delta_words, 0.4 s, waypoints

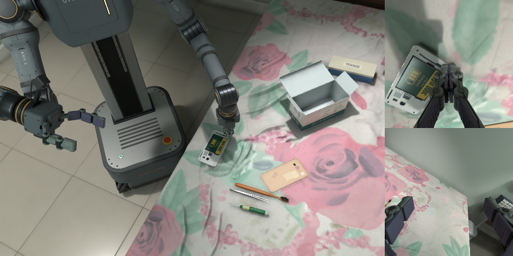R -291 644 450, 92 13 -36, -25 -50 -83, 106. L 13 1178 787, 0 100 0, 99 0 17, 0. Camera 1204, -9 82 57, 99 11 0

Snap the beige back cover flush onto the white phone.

R right 1 L down 3 away 2 tipaway 1 cw 68
